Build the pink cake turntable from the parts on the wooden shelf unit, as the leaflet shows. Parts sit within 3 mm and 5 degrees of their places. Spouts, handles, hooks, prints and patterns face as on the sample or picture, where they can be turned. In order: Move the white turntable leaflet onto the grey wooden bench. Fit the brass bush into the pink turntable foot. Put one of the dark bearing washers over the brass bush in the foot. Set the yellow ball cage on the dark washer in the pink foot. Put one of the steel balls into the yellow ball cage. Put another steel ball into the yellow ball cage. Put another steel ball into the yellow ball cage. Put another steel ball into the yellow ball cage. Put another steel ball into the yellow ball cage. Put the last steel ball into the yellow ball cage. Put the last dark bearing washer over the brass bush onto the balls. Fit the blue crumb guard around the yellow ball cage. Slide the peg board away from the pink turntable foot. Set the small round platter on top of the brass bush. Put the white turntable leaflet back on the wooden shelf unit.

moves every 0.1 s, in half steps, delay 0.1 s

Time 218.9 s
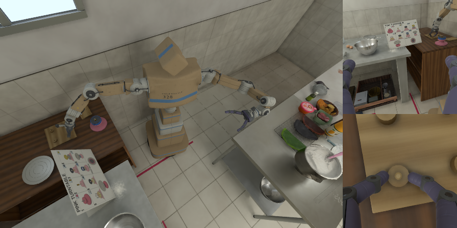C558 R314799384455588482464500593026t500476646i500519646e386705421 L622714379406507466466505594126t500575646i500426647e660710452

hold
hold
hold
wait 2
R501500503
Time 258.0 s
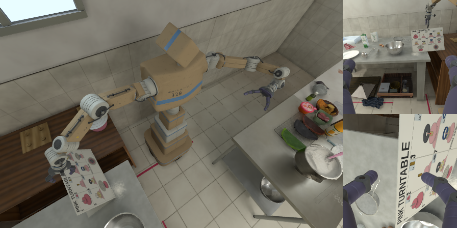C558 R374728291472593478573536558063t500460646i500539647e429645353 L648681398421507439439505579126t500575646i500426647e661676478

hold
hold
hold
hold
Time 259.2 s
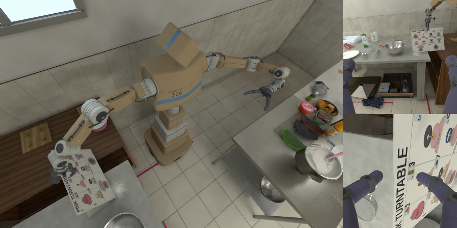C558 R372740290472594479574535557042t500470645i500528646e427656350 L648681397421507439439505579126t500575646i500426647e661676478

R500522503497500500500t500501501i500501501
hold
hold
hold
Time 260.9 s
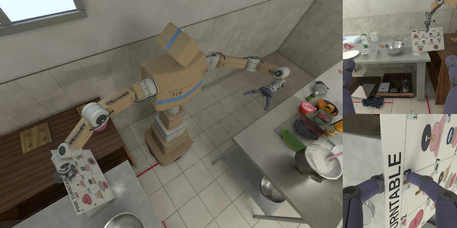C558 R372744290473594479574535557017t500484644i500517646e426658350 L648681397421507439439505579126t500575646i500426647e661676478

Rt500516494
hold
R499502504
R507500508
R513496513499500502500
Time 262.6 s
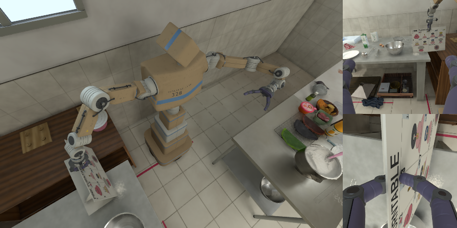C558 R391738305479596483576527559000t500489644i500506643e431636358 L648681397421507439439505579126t500575646i500426647e661676478

hold
Rt500515493i500482492
hold
R496490505
R494478508
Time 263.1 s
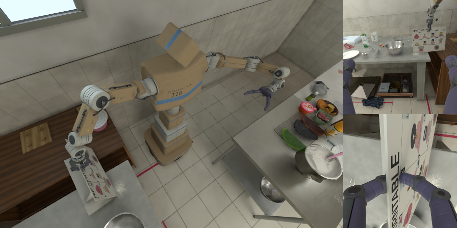C558 R391737305479596483576527559000t500490644i500507644e431636358 L648681397421507439439505579126t500575646i500426647e661676478

R490462513t500516492i500480490
R487454520e512472514
R476458537
R464470553500502500500
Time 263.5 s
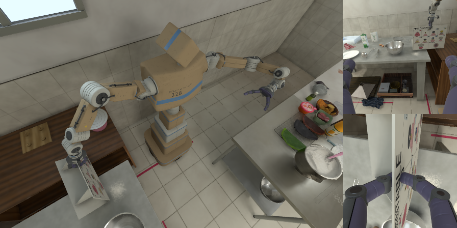C558 R388731309479596483576527559000t500492644i500506644e432631362 L648681397421507439439505579126t500575646i500426647e661676478

R450484568
R441492576502502501500
R438496583500504503500t500517492i500479489
R437494585
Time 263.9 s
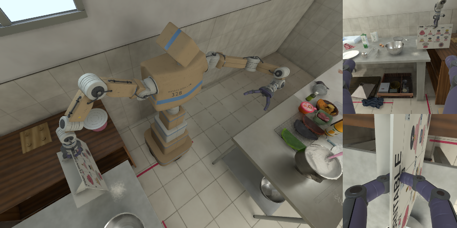C558 R376729324478596484577527557000t500492644i500506644e427629370 L648681397421507439439505579126t500575646i500426647e661676478

R438494583500502500500
R437494585500502500500
R439494585500504500500
R437494585
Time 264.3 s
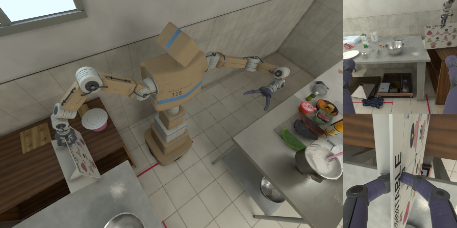C558 R363729341479596484579527556000t500492645i500507645e421630379 L648681397421507439439505579126t500575646i500426647e661676478

R435494587500504503500
R437494585
R439494582
R442494579500504500500
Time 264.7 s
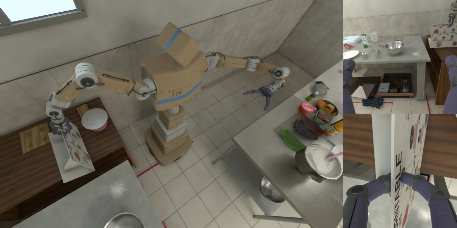C558 R350729358478596485579527555000t500492645i500507645e414633387 L648681397421507439439505579126t500575646i500426647e661676477

R445494574
R451494566
R462494556500502503500
R469494547
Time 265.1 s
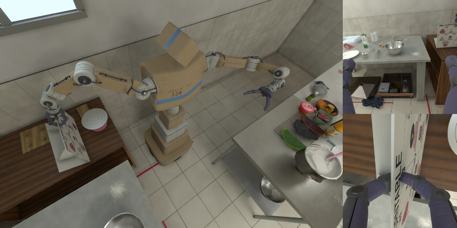C558 R340729372478596485580527553000t500492645i500507645e410638394 L648681397421507439439505579126t500575646i500426647e661676477

R473494538
R481496528
hold
R498494506
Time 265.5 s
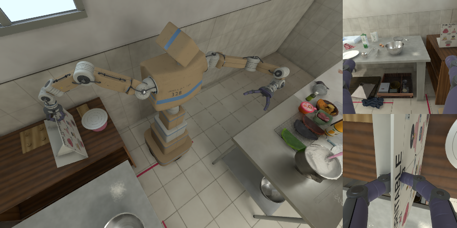C558 R335729377477596485581527553000t500492645i500507645e408641397 L648681397421507439439505579126t500575646i500426647e661676477

R500494503
hold
R504496505
R510502510
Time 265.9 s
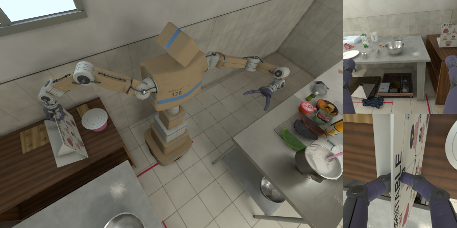C558 R335729377477596486581527553000t500492645i500507645e408641397 L648681397421507439439505579126t500575646i500426647e661676477

R519508515
R524510518
R522510517
R513504513
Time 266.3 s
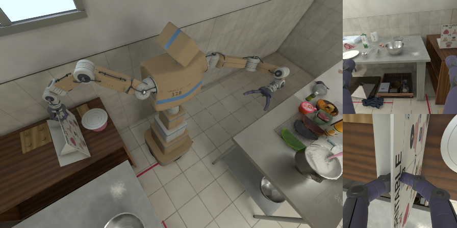C558 R339732380477596485581527553000t500492645i500507645e409638398 L648681397421507439439505579126t500575646i500426647e661676477

R505498506
hold
hold
R500496503
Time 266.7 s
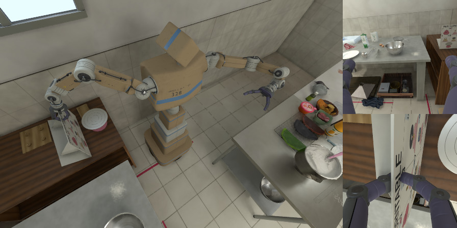C558 R340732380477596485580527553000t500492645i500507645e409638399 L648681397421507439439505579126t500575646i500426647e661676477

R500500503
R500504503
R500508503
R500508503
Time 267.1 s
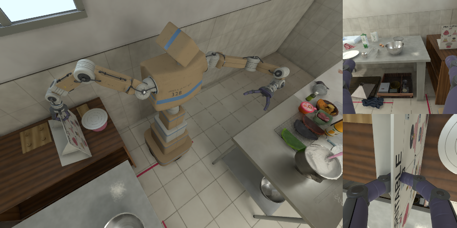C558 R340734380477596485581527553000t500492645i500507645e408639399 L648681397421507439439505579126t500575646i500426647e661676477

R500506503
R500506503
R500506503
R502494504
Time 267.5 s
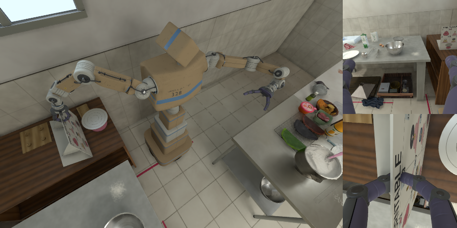C558 R340736380477596485580527553000t500492645i500507645e408640398 L648681397421507439439505579126t500575646i500426647e661676477

Rt500517490i500480490
R499496502
hold
hold
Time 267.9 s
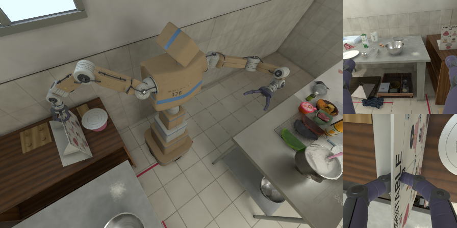C558 R340736380477596486581527553000t500492645i500507645e408640398 L648681397421507439439505579126t500575646i500426647e661676477

hold
R494498498498500503500t500514492i500482491
R483502492496500505500t500506497i500492497
R474504485494498508500t500499500i500501500
R468506480493498509500t500498500i500503500
